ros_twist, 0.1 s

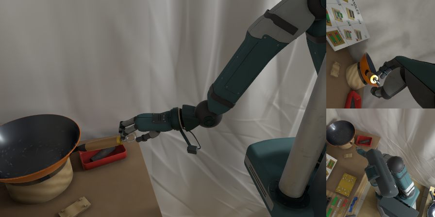R 166 543 1010, 37 57 -74, -18 82 54, 36, tips 15 21 124, 24 72 125, 6 72 125. Base. Camera -425 505 1468, 85 -8 -52, -9 -100 1

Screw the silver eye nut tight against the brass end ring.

twist: {linear: {x: -0.005, y: 0.003, z: -0.009}, angular: {x: -0.13, y: -0.46, z: 0.16}}
gripper: {position: 0.020}
thumb: {thumb_x: 0.000, thumb_y: 0.120, thumb_z: 0.001}
index: {index_x: 0.000, index_y: -0.120, index_z: 0.000}
middle: {middle_x: 0.000, middle_y: -0.121, middle_z: 0.000}
cmd_vel: {linear: {x: 0.000, y: 0.000}, angular: {z: 0.00}}
